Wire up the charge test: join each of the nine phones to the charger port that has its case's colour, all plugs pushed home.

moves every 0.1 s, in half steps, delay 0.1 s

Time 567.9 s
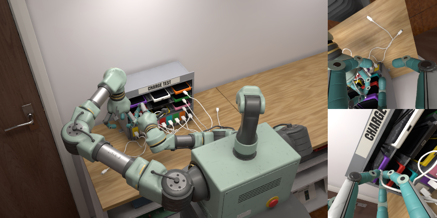C541 R464762555467507594503600494001t500487644i504504646m495504645e551774515 L447757524500600500413500451048t500532633i528484632m472484633e422709459

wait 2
R502496500t500531477i462476455m537478457 L497508493500498500500
R504498503t500513491i479486479m520487480 L488524486500494500500
R504498499t500476503i513505500m486507501 L469550475500488500500
R507498493t500457503i544523502m455525502 L454576465500484500500
R511496477t500455503i550528502m453527503 L442598455500478500500
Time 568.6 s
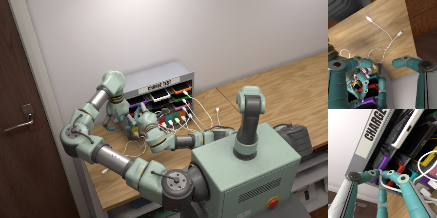C541 R465762555467506594503600494004t500484644i505504644m494504644e551774515 L445760523500600500414500449048t500532633i528484632m472484633e421711457

R516496458496500499500t500466499i543525500m461522500 L435608448500476500500
R525498435490500497500t500485498i521512497 L431614446500474500500
R532498416482500495500t500495499 L431614446500474502500
R542500405475496492500i502501500 L433612448500476502500
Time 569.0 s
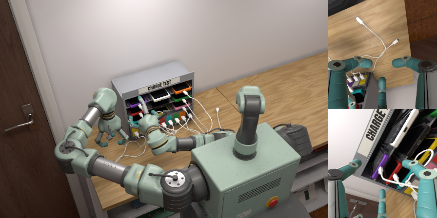C541 R467762548467509594504600491109t500437646i554531646m447530647e551779510 L433779515501600500422500437048t500532633i528484632m472484633e415724445

R552502406471492492500m499501500 L438604453500478502500
R564504420477478493500 L449584460500482500500
R578506438484466498500 L464560471502486500500
R591510458495452503500e623534556 L480534483
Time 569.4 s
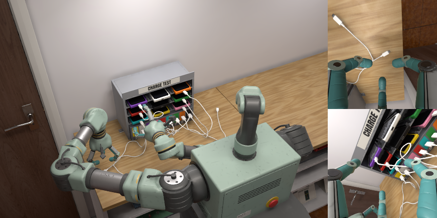C541 R473763535463523590508597479111t500437646i555532647m445531646e552785502 L424794508500600499429500429048t500532633i528484632m472484633e413731439

R599510470503444508500e663512592
R605512475512440512500 L500502498500498502500
R604512477518440517500
R598512476521444519500
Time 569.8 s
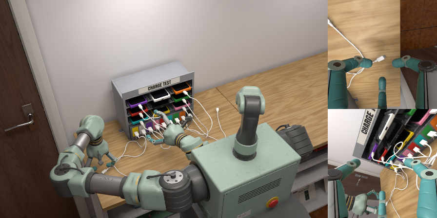C541 R486765529439521576511598481111t500437646i555532647m445532646e574789513 L421799506500600500432500427048t500532633i528484632m472484633e413733436

R590512477521448519500
R574508480520458517500
R555506486514468512500
R534502491509480507500 L502498498
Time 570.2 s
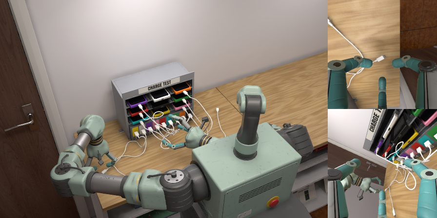C541 R500767525419506558504600495111t500437646i555532647m445532646e605781527 L421799506500600500432500427048t500532633i528484632m472484633e413733436

hold
hold
R502498498
hold
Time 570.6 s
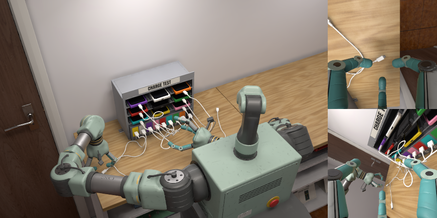C541 R504767524414502551501600499111t500437646i555532647m445532646e614776529 L421799506500600500432500427048t500532633i528484632m472484633e413733436

hold
L502520498t500497500i496502501m504502500
L502542498500502500500t500496500
L502560498i496502500m505503500
L502560498i495503500m505503500
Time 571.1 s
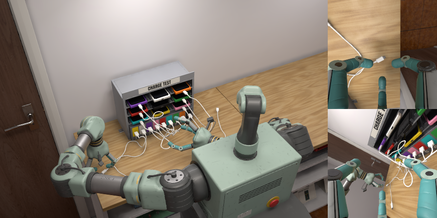C541 R504767524414502551501600499111t500437646i555532647m445532646e614776529 L421801506500600500432500427044t500530633i526485633m475485633e413734436

L502548498t500494500i495503500m504503500
L500536498t500494500m505503500
L502522498i495503500m505503500
L502514498t500497500i495503500m505503500
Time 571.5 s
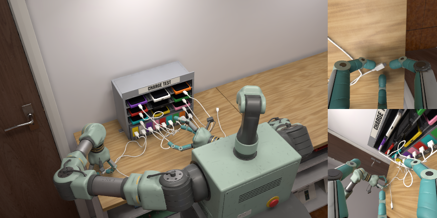C541 R504767524414502551501600499111t500437646i555532647m445532646e614776529 L421810506500600500431500427032t500524633i521488633m480488633e414739437

Lt500497500i495503500m505503500
Lt500497500i495503500m505503500
Lt500496500i495503500m505503500
Lt500496500i495503500m505503500
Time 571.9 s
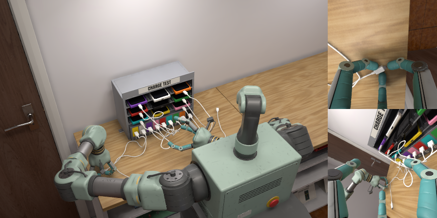C541 R504767524414502551501600499111t500437646i555532647m445532646e614776529 L421812506500600500432500427021t500520633i515491633m485492633e414740437

Lt500495500i499501500m501500500
Lt500498499i500500499
Lt500499498i495502496m505502496
Lt500497497i492505494m508505494
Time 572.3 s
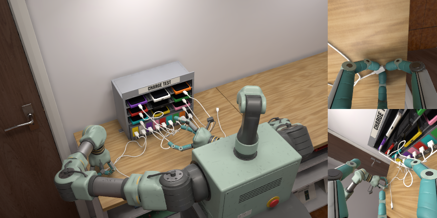C541 R504767524414502551501600499111t500437646i555532647m445532646e614776529 L421812506500600500431500427016t500517633i514492634m487493634e414740437

Lt500495496i489506493m510506493
Lt500495497
Lt500496498i491503495m509503495
hold
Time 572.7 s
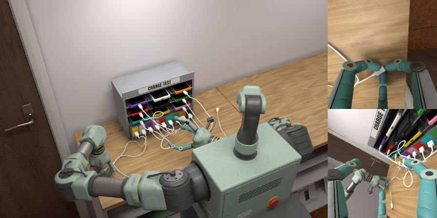C541 R504767524414502551501600499111t500437646i555532647m445532646e614776529 L421813506500600500431500427012t500516631i512495632m488495632e414740437

hold
Lm510502495
Rt500509500i493496500m508496500 L502492500
Rt500513500i490494500m511494500 L499486504
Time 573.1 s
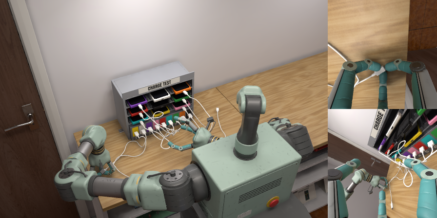C541 R504767524414502551501600499111t500437646i555532647m445532646e614776529 L421813506500600500431500427012t500516631i512494632m488495632e414740437

Ri490494500m511494500 L498470512
Ri490494500m511494500 L495450521
Rt500503500i490494500m511494500 L500432530500504500500
Rt500503500i490494500m510494500 L511418538500512500500
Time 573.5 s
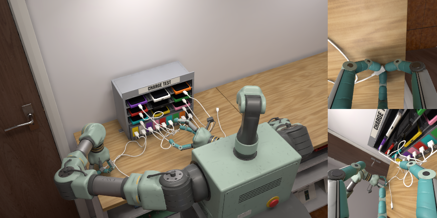C541 R504767524414502551501600499086t500449646i545526647m457525646e614776529 L421809507500600500432500427012t500515632i512494632m488495632e414739438

Rt500505500i490494500m510494500 L537418540500524500500
Rt500511500i489494500m510494500 L567422538500540500500i490502495
Rt500512500i490494500m509495500 L596430536500556500500
Rt500512500i495497500m504497500 L615436533500568500500
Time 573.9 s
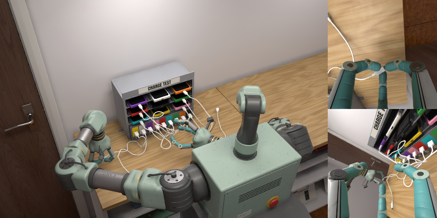C541 R504767524414502551501600499064t500455647i533519647m468518647e614776529 L424797514500600500424500435012t500515632i512494632m488495632e415733444

Rt500505500m501499500 L625440530500574500500
Rt500510497i486492495m514492495 L631444529500576500500
Rt500503500i498499500m501499500 L633444527500578498500
Rt500507498i491495497m508495497 L633446527498578498500
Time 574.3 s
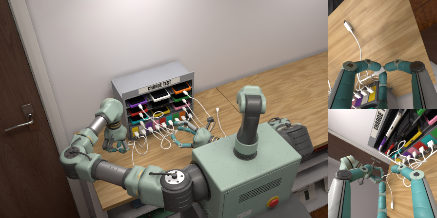C541 R504767524414502551501600499039t500468645i522513645m478513645e614776529 L445787520500600500404500473012t500515632i512494632m488495632e420729455

Rt500517494i482490491m517490491 L633444527498578500500
Rt500500501i504503501m496503501 L633444527500578500500
R495502493 L630446527500576498500e561486583
R484512488m486508506e480514495 L624448526500574498500
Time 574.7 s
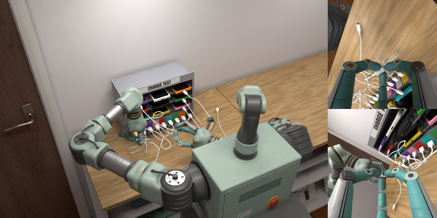C541 R504767524414502551501600499023t500477644i515509643m485509642e614777529 L466779524500600499401500515012t500515632i512494632m488495632e427724468

R473520480e469524490 L606456521500562498500
R467528475e462532486 L581466516500548498500
R471522478e465524487 L553476510500530500500t500497498i490502494m511502494
R480514483e477512491 L528484504500518500500
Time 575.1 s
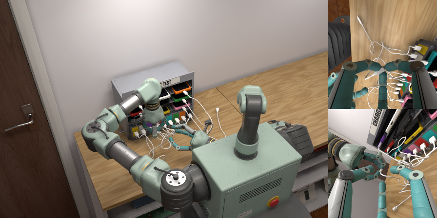C541 R501770522414501551501600499044t500470646i525515646m474515646e610780527 L481773528501600499410501544012t500515632i512494632m488495632e434723476

hold
L504496499
hold
R500498498
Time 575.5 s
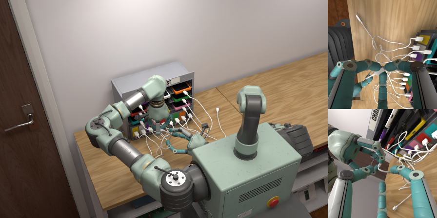C541 R498772520414501551501600499044t500470647i525515646m474515647e608781526 L484771528501600499414501551012t500515631i512494632m488495632e436722478

hold
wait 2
R498496498 L499498496
hold
hold
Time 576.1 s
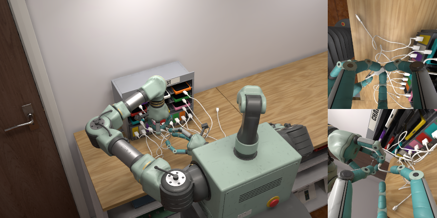C541 R498772520414502551501600499044t500470647i525515646m474515647e608781526 L484771528501600499414501551012t500515631i512494632m488495632e436723478

R500498498
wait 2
R487492508495500491500t500505500i497498500m504498500 Lt500498499i490501494m511501493
R473486516490500482500
R460484523487500478500t500505500i497498500m504498500
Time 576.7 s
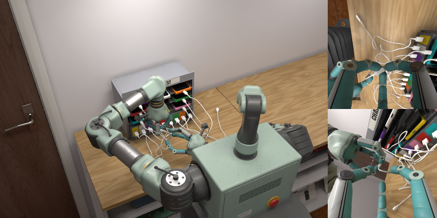C541 R497772520414502551502600499043t500470647i525515646m475515647e607781526 L484772528501600499414501551012t500515631i512494632m488495632e436723478

R456486524489498478500t500505500i497498500m504497500
R461492521t500505500i497498500m504497500
R469496516t500505500i497498500m504497500 L500496498
R480500509498500498500t500505500i497498500m505498500
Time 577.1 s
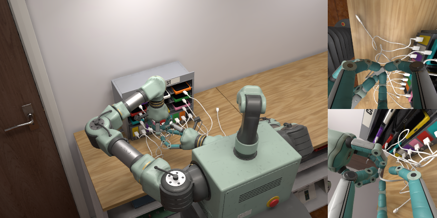C541 R491771525415515550513599493031t500477647i521513646m480511647e599776531 L484772528501600499414501551012t500515631i512494632m488494632e436723478

R487498506t500505500i497498500m505498500
R493498503t500505500i497498500m505498500
Rt500505500i496498500m505497500
Rt500501500i496498500m505497500
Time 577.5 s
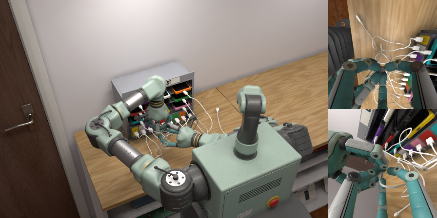C541 R488771526415516550514599492021t500483647i518510646m485509647e597775531 L484771528501600499414501551012t500515631i512494632m488494632e436723478

Rt500499500m505497500
Ri496498500m505497499
Ri496498500m505496499
Ri496498500m505496499
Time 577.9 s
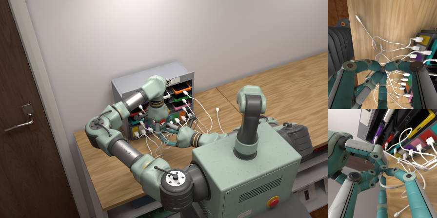C541 R488771526415516550514599492015t500483647i514508646m489507647e597775531 L484771528501600499414501551012t500515631i512494632m488494632e436723478

Ri496497500m505497499
Ri496497500m505496499
Ri496497500
Ri496497500m501498500
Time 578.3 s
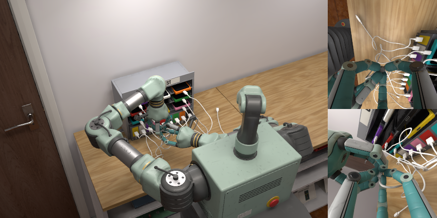C541 R488771526415516550514599492009t500482647i510506647m494505647e597775531 L484771528501600499414501551012t500515631i512494632m488494632e436722478

Ri495497499m500499499
Rt500502499i498498499m502498499
Rt500517492i481489486m520488485
Rt500530481i467480468m534479467
Rt500537472i460476452m541476450
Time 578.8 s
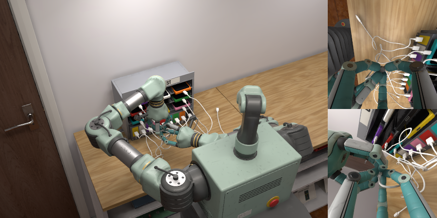C541 R488771526415516550514599492005t500483647i507505647m495504647e597775531 L484771528501600499414501551012t500515631i512494632m488494632e436722478

Rt500535473i461477454m540476452
Ri462478455
Rt500534475 Lt500499500i489501494
hold
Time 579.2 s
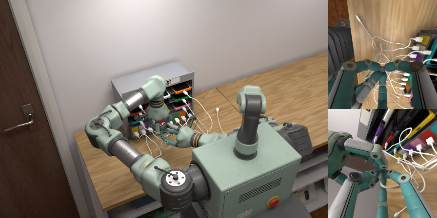C541 R488771526415516550514599492001t500486645i505504645m496503646e597775531 L484771528501600499414501551012t500515631i512494632m488494632e436722478

hold
L496490499t500499500i494501497m506501497
R502498498500502500500 L488480498t500500499i499500500m501500500
R505496505500508500500 L465468491t500502500i501499500m499499500
R512498514500516498500 L440464483t500503500i503499500m498499500
R524498530498532498500t500534474i462478456 L421486475502500500500t500505500i504498499m500500497
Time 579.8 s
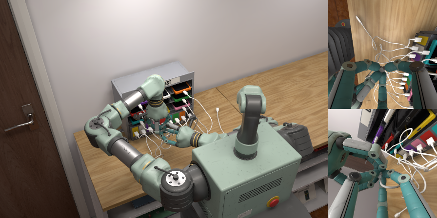C541 R488771526415516550514599492001t500486645i506503645m497503646e596776531 L483770528501600499414501551015t500515631i512493633m485491635e435721477

R536498548501548496500 L411514471t500508501i508496500m501501494
R544492561502562500500 L427538473502500500500t500515502i513492500m499496492
R544492563505566505500 L452546485t500512501m492494498
R543496567509566507500 L477534493t500508501i508495500m493495500
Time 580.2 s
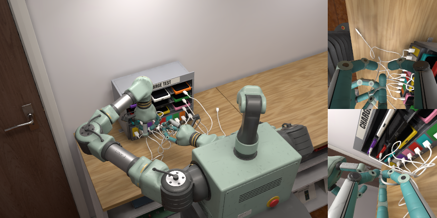C541 R492770533427517567513599489001t500486645i506503645m497503646e593782526 L470770525501600500414501551031t500524632i519489632m479489632e428722469

R540504572513560510500 L492520497
R530518575513546510500e484514482
R516532575509532507500e498498502 L502500498500500502500
R505548565505518505500e508490513
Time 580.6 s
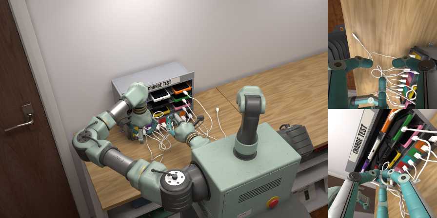C541 R499771546454509588504600492001t500486645i506503645m497503646e588789518 L467775524501600500414501551048t500532633i527484632m473484632e427726467

R496560554
R489564537
R484560524
R477548519
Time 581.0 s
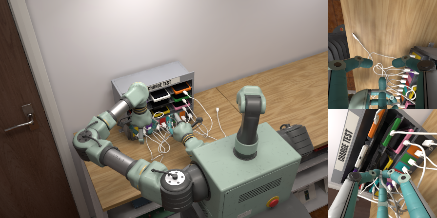C541 R498781555459507591502600494001t500486645i506503645m497503646e589788519 L467775524500600500414500551048t500532633i527484632m473484632e427726467

R471532518
R471518516
R476508513
R487502508
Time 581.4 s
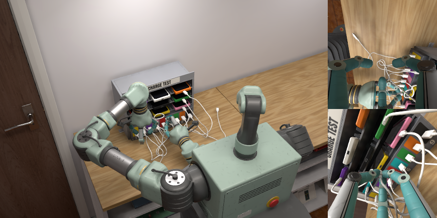C541 R494786558459507591502600494001t500486645i506503645m497503646e586788519 L467775524500600500414500551048t500532633i527484632m473484632e427726467

hold
hold
hold
hold
hold
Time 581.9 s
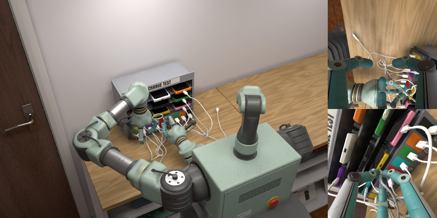C541 R492787559459507591503600494001t500486645i506503645m497503646e585787520 L467775524500600500414500551048t500532633i527484632m473484632e427726467

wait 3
R502498500500504500500
R502498502498510500500
R499498504496518501500
R497498504494524501500
R497498504494526501500
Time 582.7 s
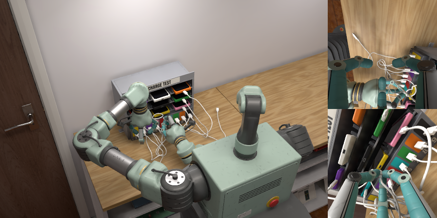C541 R492787560464508593502600492001t500486645i506503645m497503646e583788518 L467775524500600500414500551048t500532633i527484632m473484632e427726467

R497498504494522501500
hold
hold
hold
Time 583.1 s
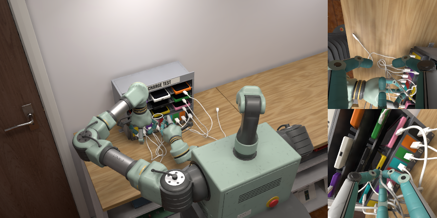C541 R492787560474511596501599489001t500486645i506503645m497503646e576790513 L467775524500600500414500551048t500532633i527484632m473484632e427726467

R502496498500502500500
hold
hold
hold
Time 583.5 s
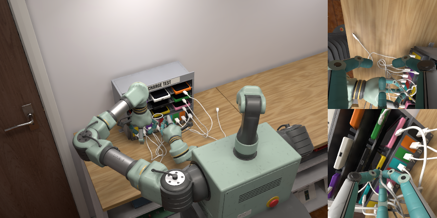C541 R492787560475511596501599489001t500486645i506503645m497503646e575790512 L467775524500600500414500551048t500532633i527484632m473484632e427726467

R499496504500500502500
R497496510499498504500
R494494515
R493496519
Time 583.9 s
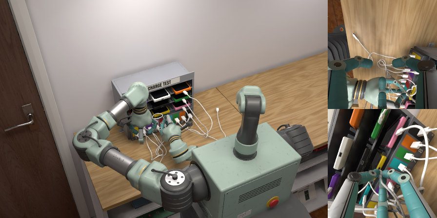C541 R491787562475511596499599489001t500486645i506503645m497503646e575790513 L467775524500600500414500551048t500532633i527484632m473484632e427726467

R495496518
R495498518
R495498518
R495496520
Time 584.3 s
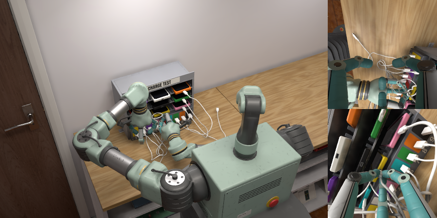C541 R490787564474511596499599488001t500486645i506503645m497504646e574788515 L467775524500600500414500551048t500532633i527484632m473484632e427726467

R493496521t500533475m538476453
R492496527
R489496533
R489496535
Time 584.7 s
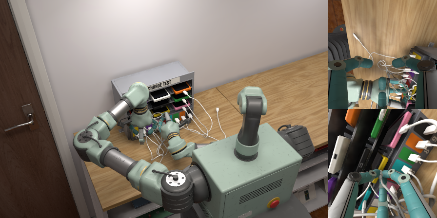C541 R489787566474511596499599488001t500487645i506504645m497504645e574788515 L467775523500600500414500551048t500532633i527484632m473484632e427726467

R491496531
R492496529t500532477
R495498521502500502500
R498498516504500503500t500531477
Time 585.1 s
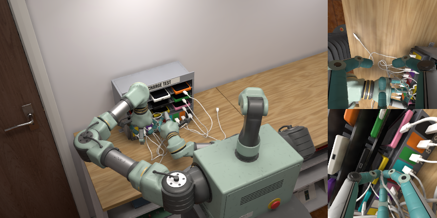C541 R489787566474511596499599488001t500488644i506504645m498505645e573787516 L467775523500600500414500551048t500532633i527484632m473484632e427726467

R501498510506500503500e503494508
R501498504506500503500
R501498504
hold
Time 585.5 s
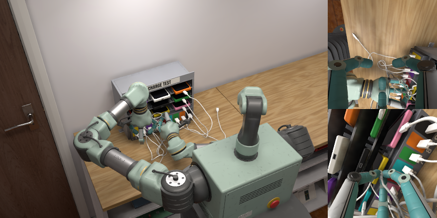C541 R489787566474508596497600491001t500488644i506504645m498505645e574787516 L467775524500600500414500551048t500532633i527484632m473484632e427727468

hold
hold
Ri461477455e496484516
Re495464536
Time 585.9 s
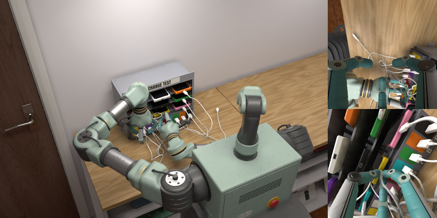C541 R489787566474508596497600491001t500487644i506504645m498504645e574787516 L467775524500600500414500551048t500532633i527484632m473484632e427726467

Re490444553
Re487432561
Re483426560
Re478422557
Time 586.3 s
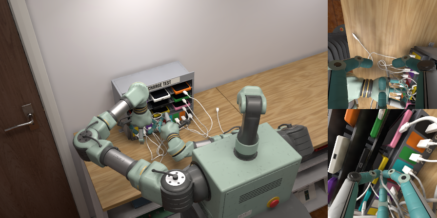C541 R489787566474508596497600491001t500487644i506504645m498504645e573781522 L467775524500600500414500551048t500532633i527484632m473484632e427726467

Re474418553
Re469414548
Rt500528481i464479462m534477461e471426536
R501496504t500503497i488493489m511491488
